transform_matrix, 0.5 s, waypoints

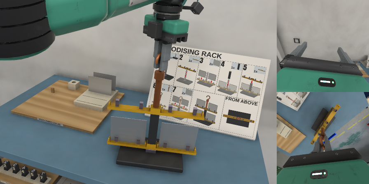R 261 -842 309, -1 0 -100, -73 -68 0, 12. L 385 438 744, 94 -34 -7, -34 -94 -1, 110. Base. Camera -335 -818 529, 89 4 -46, 8 -99 7
right matrix: 0.685 -0.729 -0.006 0.261 -0.729 -0.685 0.002 -0.842 -0.006 0.003 -1.000 0.309; gripper: 0.012
left matrix: 0.062 -0.339 0.939 0.385 -0.038 -0.941 -0.337 0.438 0.997 -0.015 -0.072 0.744; gripper: 0.110
base: 0.000 0.000 0.000

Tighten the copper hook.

right matrix: 0.255 -0.967 -0.005 0.261 -0.967 -0.255 0.002 -0.842 -0.003 0.004 -1.000 0.309
left matrix: 0.063 -0.339 0.939 0.385 -0.037 -0.941 -0.337 0.438 0.997 -0.013 -0.072 0.743
